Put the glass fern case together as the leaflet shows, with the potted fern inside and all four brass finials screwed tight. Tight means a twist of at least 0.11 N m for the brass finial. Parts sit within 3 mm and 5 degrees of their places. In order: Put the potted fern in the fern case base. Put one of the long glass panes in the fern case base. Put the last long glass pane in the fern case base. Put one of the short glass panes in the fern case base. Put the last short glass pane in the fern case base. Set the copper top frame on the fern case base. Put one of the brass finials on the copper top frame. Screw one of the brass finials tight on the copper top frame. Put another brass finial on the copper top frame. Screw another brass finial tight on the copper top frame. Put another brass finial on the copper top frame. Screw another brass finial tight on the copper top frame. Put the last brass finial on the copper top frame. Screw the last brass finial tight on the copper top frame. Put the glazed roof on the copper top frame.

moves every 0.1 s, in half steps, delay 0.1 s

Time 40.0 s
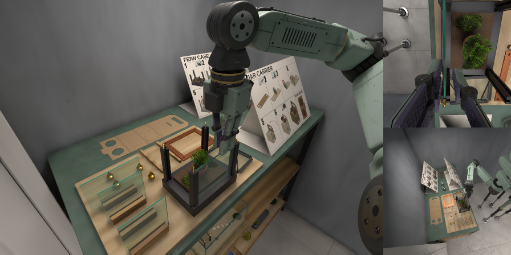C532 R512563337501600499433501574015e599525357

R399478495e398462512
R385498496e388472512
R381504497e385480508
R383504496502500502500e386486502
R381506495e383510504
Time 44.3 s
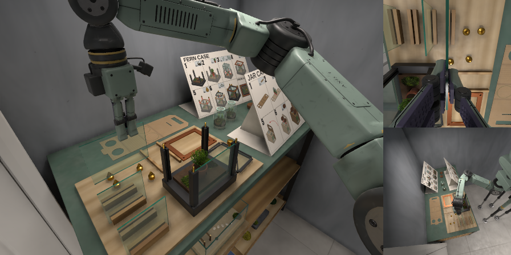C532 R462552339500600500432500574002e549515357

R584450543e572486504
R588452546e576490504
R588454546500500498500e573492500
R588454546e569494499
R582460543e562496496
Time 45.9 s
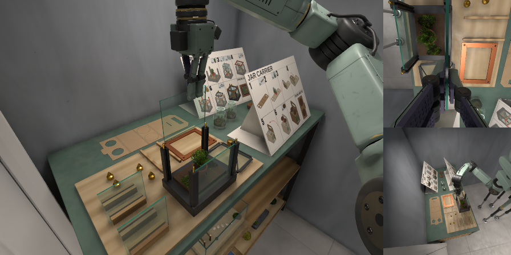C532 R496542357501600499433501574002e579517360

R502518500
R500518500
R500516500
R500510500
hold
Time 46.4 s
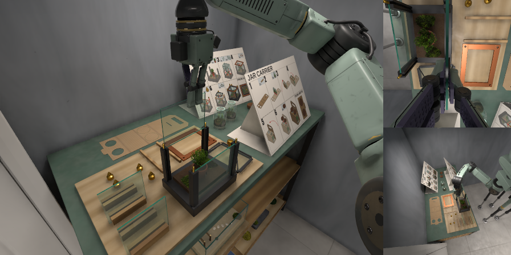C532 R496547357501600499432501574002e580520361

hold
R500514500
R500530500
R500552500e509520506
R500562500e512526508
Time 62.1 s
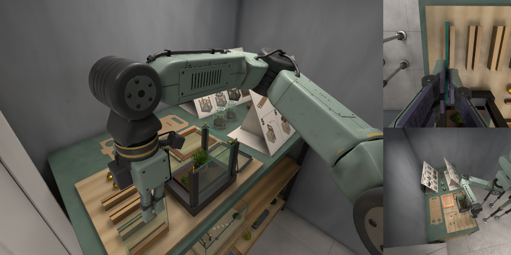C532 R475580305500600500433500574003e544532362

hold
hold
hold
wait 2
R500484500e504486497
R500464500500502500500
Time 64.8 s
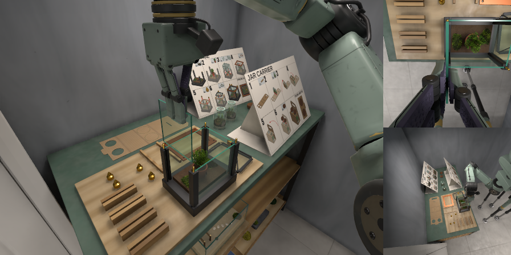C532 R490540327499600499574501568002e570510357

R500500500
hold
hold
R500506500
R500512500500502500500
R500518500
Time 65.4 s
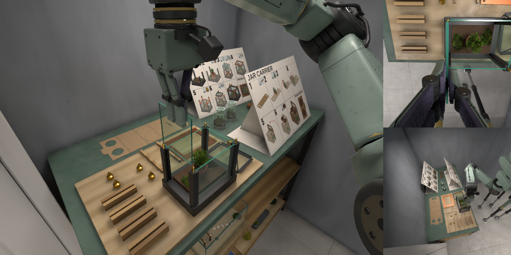C532 R490541327499600499574501568002e570511357

R500520500
R500518500
R502516500
hold
R500502500
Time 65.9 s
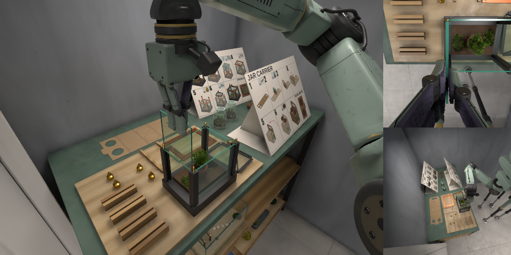C532 R490547327499600499574501567002e571513358

hold
hold
R500514500
R500530500
R500550502
R500564500e509526513
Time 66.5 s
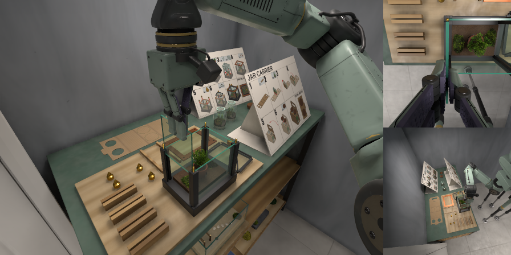C532 R490551327499600499574501567002e571516360

R500572500e509528513
R500570500e506528511
R500562500e506528511
R500552500e504522509
R502538500e503516506
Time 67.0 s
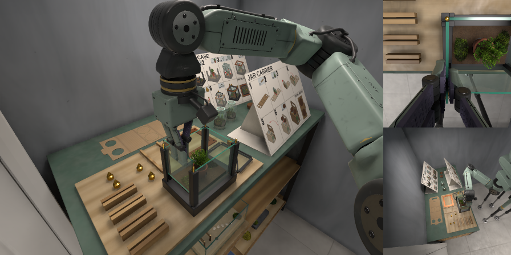C532 R490567327499600499574501567002e572522362

R502526500e503510504
R500514500
R500504500500500500500
hold
hold
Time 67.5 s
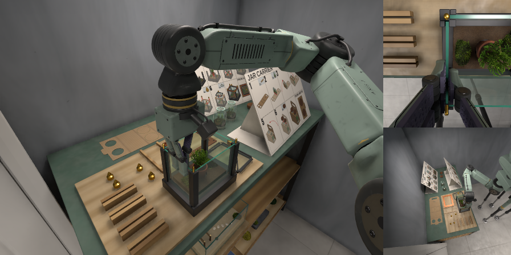C532 R490573327499600499574501567002e573524363

R500502500500500500510
R500502500500500500509
hold
hold
hold
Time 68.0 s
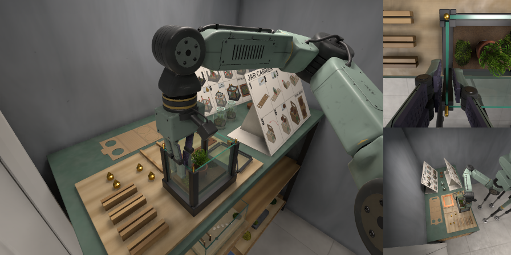C532 R490573327499600499574502567015e573525363

hold
R500484500
R499464504500498500500
R500438520500488500500
R500430543500476500519
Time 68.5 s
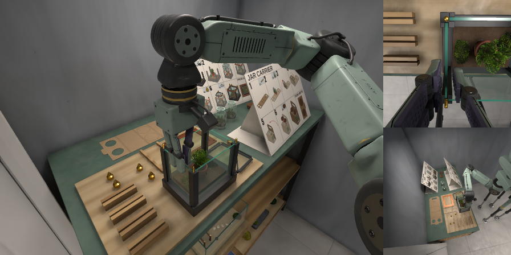C532 R490566328499600499572501570015e573523363

R500452575500460500500
R499488600500444498500e515518505
R499514612502438498500e519514502
R500518616502436500500e522506500
R503520618502436500500e515508501
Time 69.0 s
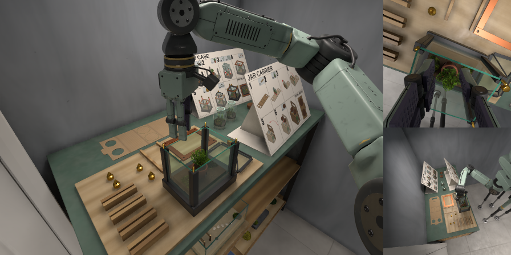C532 R490562350500600498537502593034e575526363

R502520614502436500500e505510503
R500522616504436499500e500502500
R500520614504438501500e492502502
R500520616502436502500e485516507
R500524616502436502500e476528511
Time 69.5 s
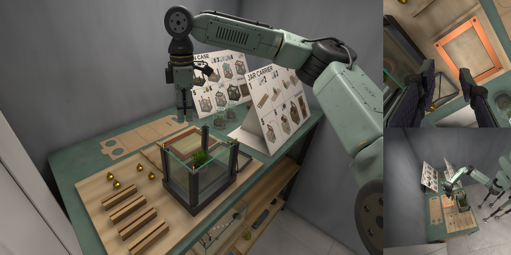C532 R490567383500600499475502597034e575529364

R499536610504438501500e474532511
R499550602504442501500e474536511
R499570580504456499500e482540510
R500588555502470500500e490546510
R499576529502484502500e500538508
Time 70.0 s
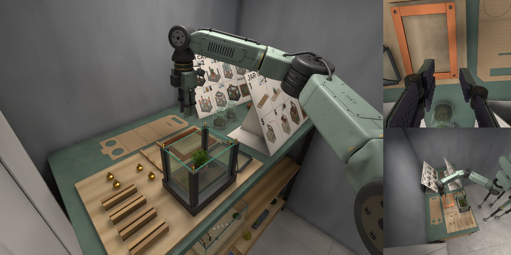C532 R489582405501600499436501577034e569539367

R500554510e507526505
R500526502
hold
hold
hold
R498510500
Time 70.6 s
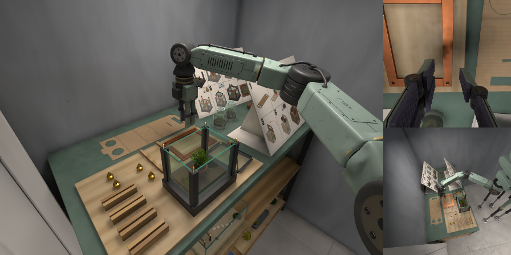C532 R490589407500600500434500575034e570542368

R496522501
R498534500
R500538500
R500538500
R500538500
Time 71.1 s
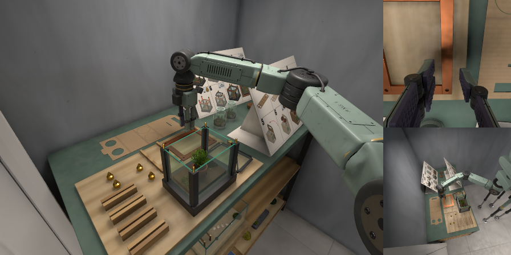C532 R489597407500600500434500576034e570547368

R500534500
R500528500
R500516500e502498500
Re502494500
hold
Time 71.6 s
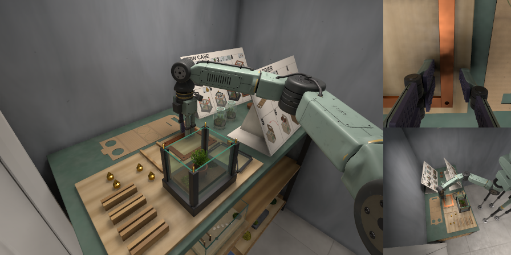C532 R489602407500600500434500576034e571549368

R500500500500500500466
hold
hold
hold
hold
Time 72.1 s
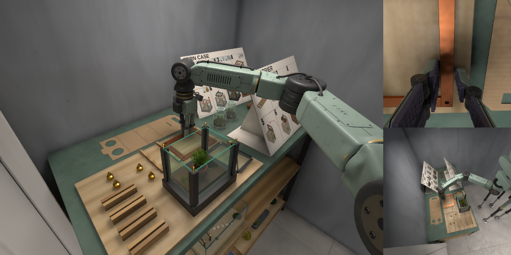C532 R489603407500600500434500576018e571549368

hold
hold
hold
hold
hold
R500484500
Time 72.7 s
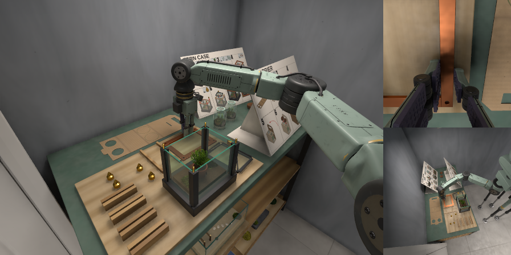C532 R489603407500600500434500575018e571549368

R500464500
R500434500
R500410500
R500394498e486444492
R501390494e486438491
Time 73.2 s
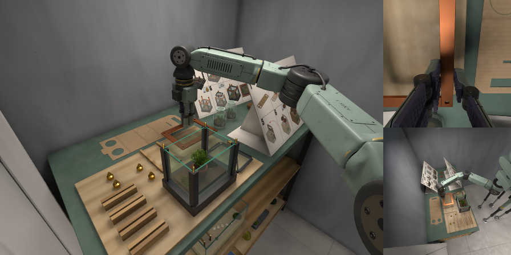C532 R489585407500600501434499575018e569541367

R502392481e490444490
R505398464e500448488
R509418441e514458489
R513436420498498498500e528466488
R514462404e542464486
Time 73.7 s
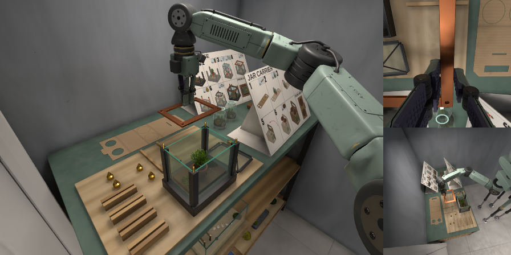C532 R491563398500600501434499575018e570530365

R516482395498498500500e548460483
R516500393e546474485
R517506391e539488488
R516510395e527494493
R513510402496498499500e521496494
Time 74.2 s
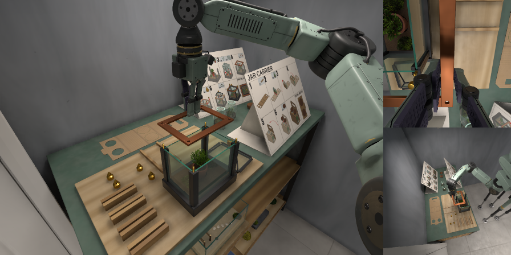C532 R495560367500600502434499575018e583522361

R509512431
R506514458
R503510483
hold
hold
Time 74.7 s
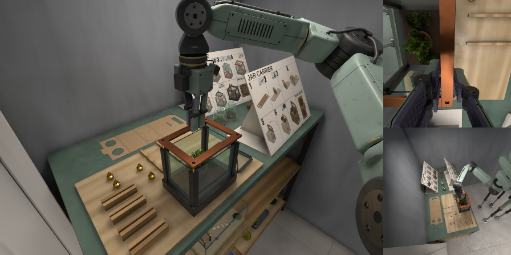C532 R497562357500600500433500574018e585522361

hold
R498506500
R498512500
R498516500
R500516500
R500516500
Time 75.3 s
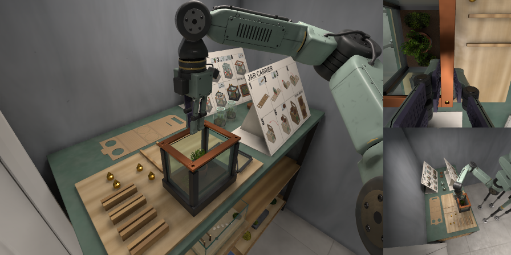C532 R497565357500600500433500574018e585523361

R500514500
R500508500
hold
hold
R500502500500500500512
hold
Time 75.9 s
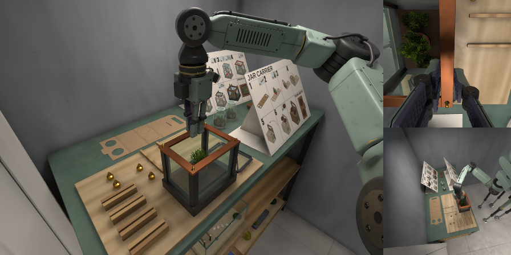C532 R497567357500600500433500574018e585525361

R500502500
hold
hold
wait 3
R498486500
R491472498500498500506e489482496
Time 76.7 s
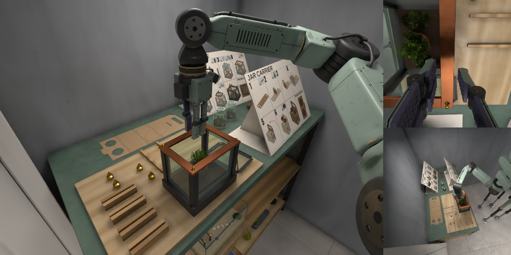C532 R497568357500600500433500574030e585525361

R461468487500490500500e459476500
R428472477500482500500e425480504
R405476472500478500500e399482503
R403480472500478500500e398488499
R405498472500478500500e402498499
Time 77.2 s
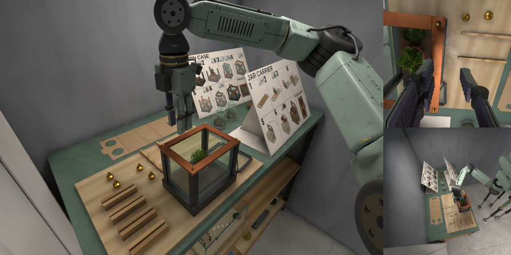C532 R481560353500600500424501565036e566520361

R413528474500480502500e416514500
R435564482500484502500e444528505
R463590489e474542511
R487602496e495546515
R498600498e505546515
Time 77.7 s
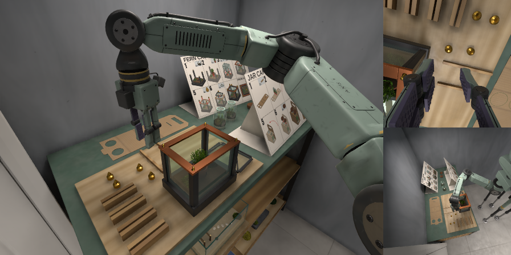C532 R465570348501600499416501555036e553525362

R500572502
R502548500500498502500
R500522500
hold
R500500500
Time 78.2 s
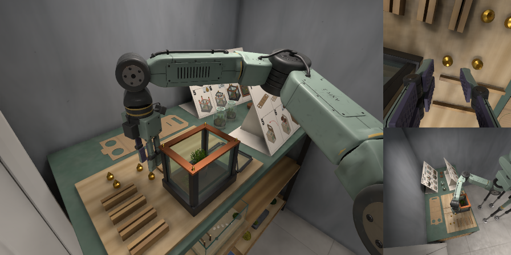C532 R465587347500600500416500554036e553533365

hold
hold
R500510500
R500520500
R500534500
R498542500
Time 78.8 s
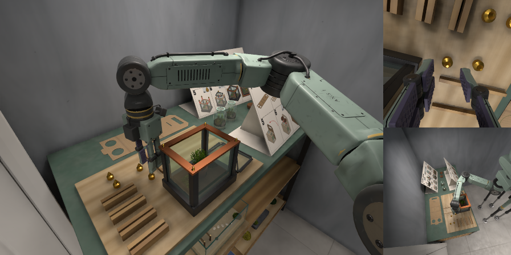C532 R465590347500600500416500554036e553535365

R500548500e496516503
R500546500
R500536500
R500528500
R500516500
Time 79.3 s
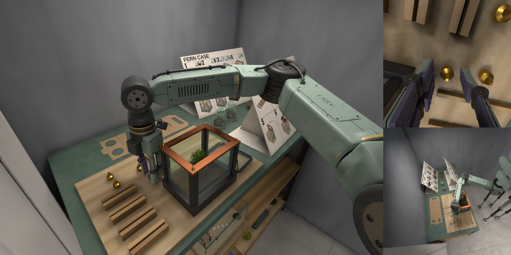C532 R465601347500600500416500554036e553540366

hold
hold
R500500500500500500464
hold
hold
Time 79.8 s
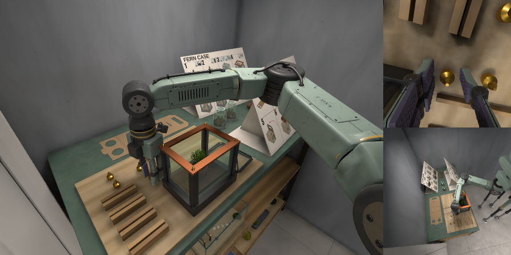C532 R465603347500600500416500554030e553540366

hold
hold
hold
hold
hold
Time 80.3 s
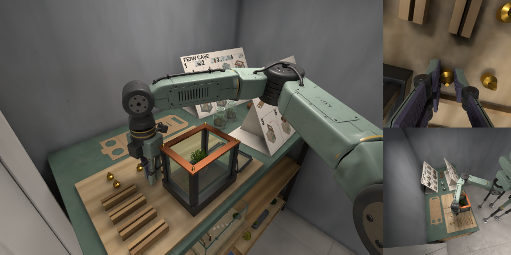C532 R465603347500600500416500554017e553540366

hold
hold
R500486500
R500466500
R500438500e501466494
R500416500e498454490
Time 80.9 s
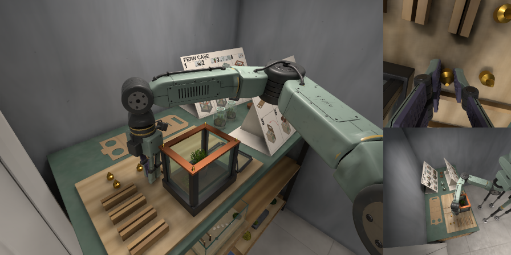C532 R465599347500600500416500554017e553539366

R500400500500498498500e498452488
R502396500500494498500e495454487
R506394497500478500500e497456486
R509398494500458500500e500462488
R515412491500432500500e498476492
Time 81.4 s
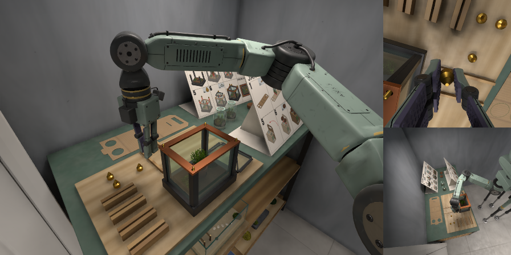C532 R465574347500600500412500548017e553527363

R520424488500410498500e499488496
R524450487502400498500e502506502
R524468487500394500500e510498500
R522484488500396500500e516496501
R522490486500394500500e515498501
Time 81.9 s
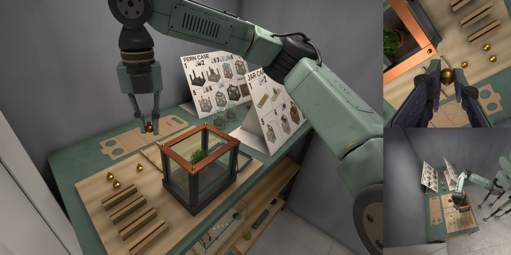C532 R471557344500600500407500463017e555523362

R522494486500396500500e518494500
R524494487500396498500e515504503
R522494488500404498500e513504504
R518498490500416500500e518498500
R511508494500446500500e514496499
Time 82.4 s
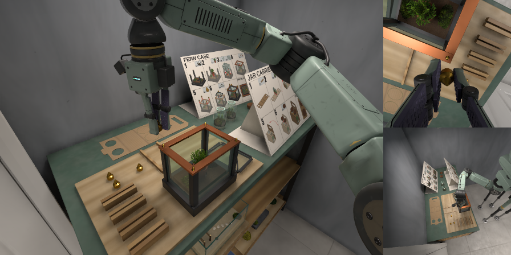C532 R476555341500600500465500406017e558524363

R506516497500472500500
R502516500500488498500
hold
hold
hold
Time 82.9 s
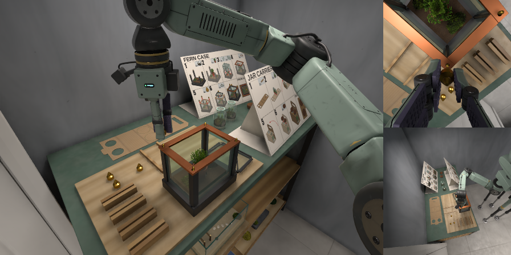C532 R478557340500600500491500400017e560525363

R500506500500492502500
R500514500500484502500
R500522500500480500500
R500528500500482500500
R500528498500488500500
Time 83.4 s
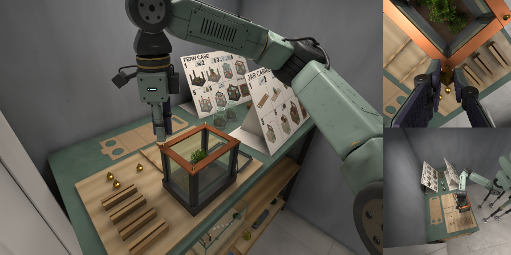C532 R478560340500600500501500400017e560527364

R502522500e505508503
R500516500
R500512500
hold
hold
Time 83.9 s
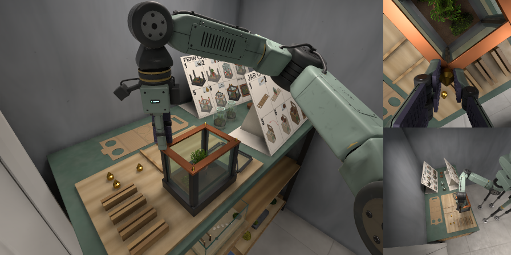C532 R478565340499600500506500400017e561530365

R500504500500520498500
R500502500500544498500e505484495
R500502500500574500500
R500502500500598500500e514464489
R500502500500612500500
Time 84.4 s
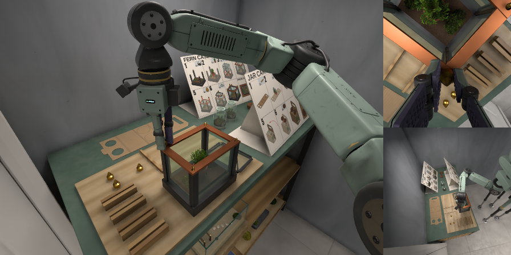C532 R478565340500600500477500403017e562528364

R500502500500614500500e513454483
R500502500500614500500
R500502500500614500500e505484493
R500502500500614500500
R500502500500614500500e502502502
